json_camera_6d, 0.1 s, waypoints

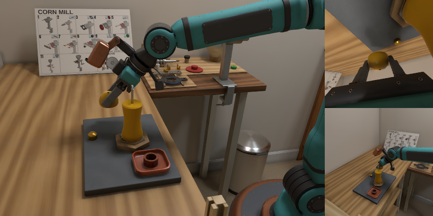R -157 -29 809, -67 67 32, 3 45 -89, 54. Camera 454, 4 -89 -45
{"arm": {"position": [-0.157, -0.029, 0.809], "rotation": [0.738, 0.590, 0.327, 0.031, 0.455, -0.890], "gripper": 0.054}}

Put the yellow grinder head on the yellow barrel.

{"arm": {"position": [-0.130, -0.104, 0.738], "rotation": [0.735, 0.563, 0.378, 0.112, 0.449, -0.886], "gripper": 0.044}}
